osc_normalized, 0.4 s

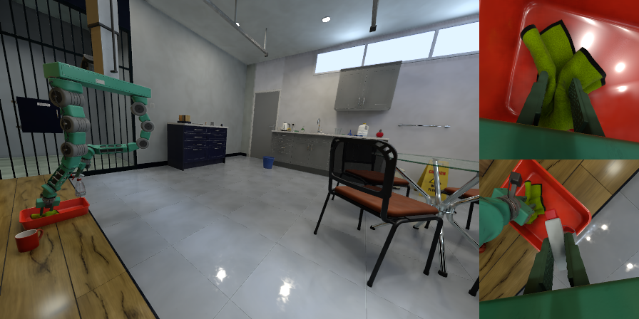R 259 129 400, 31 26 -91, 65 -76 0, 17. L 302 318 142, 36 10 -93, -23 -95 -19, 32. Base. Camera -1417 819 879, 35 -92 -19, -93 -37 7

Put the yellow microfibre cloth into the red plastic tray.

[0.000, 0.000, 0.000, 0.000, 0.000, 0.000, 0.77, 0.002, -0.002, -0.001, 0.007, 0.001, -0.005, -0.15, 0.000, 0.000, 0.000]
